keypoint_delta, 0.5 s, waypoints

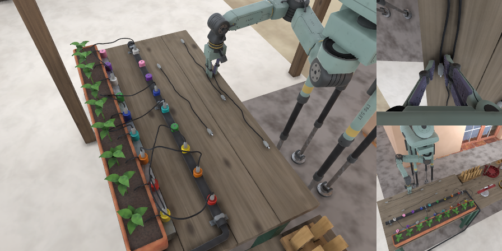R 114 821 994, -2 100 5, -90 0 -43, 20. Base. Camera 841, 0 78 63, 100 0 0

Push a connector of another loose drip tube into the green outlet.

R499502501484500490520500507 B500500500
